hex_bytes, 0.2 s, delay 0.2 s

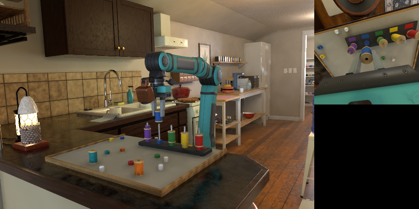R 0 174 1133, 0 100 0, 80 0 -59, 31. Camera 337, 0 12 99, 100 4 0

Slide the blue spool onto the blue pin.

7FA7FC94A800800800FF5
